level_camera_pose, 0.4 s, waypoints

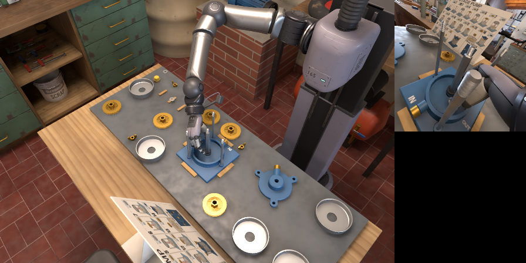R 6 829 594, 41 87 -27, -45 -6 -89, 26, tips 7 10 104, 13 62 106, 6 37 62, -9 34 56. Base. Camera 1755, -2 78 62, 100 3 0
R501707399541587473455494411026t500500500i500500500m500500500r500500500 B500500500

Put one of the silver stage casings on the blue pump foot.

R502681398541587473455493411020t505506500i500501500
